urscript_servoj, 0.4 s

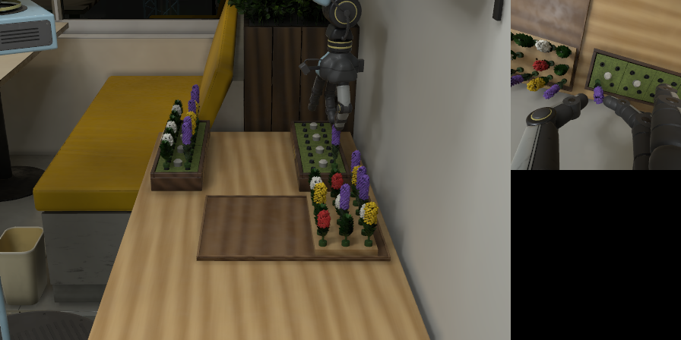R joints 25 64 2 72 -3 44 -95, 806 -334 194, -1 0 -100, 30 95 0, 26, tips 0 -26 175, 30 108 170, 0 23 177, -30 102 174. Torso joints 749. Base. Camera -223 -1707 780, 46 80 -39, 87 -50 0
servoj([0.4421, 1.1103, 0.0373, 1.2614, -0.0508, 0.7754, -1.6575])
rq_move(212)
set_thumb([0.000, -0.026, 0.175])
set_index([0.030, 0.108, 0.170])
set_middle([0.000, 0.023, 0.177])
set_ring([-0.030, 0.102, 0.174])
set_torso([0.749])
set_base([0.000, 0.000, 0.0000])

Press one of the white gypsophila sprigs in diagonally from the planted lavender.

servoj([0.5426, 1.0745, 0.0785, 1.3632, -0.1064, 0.7124, -1.9373])
rq_move(192)
set_thumb([0.000, -0.032, 0.176])
set_index([0.030, 0.122, 0.160])
set_middle([0.000, 0.029, 0.178])
set_ring([-0.030, 0.124, 0.158])
set_base([0.000, 0.000, 0.0004])
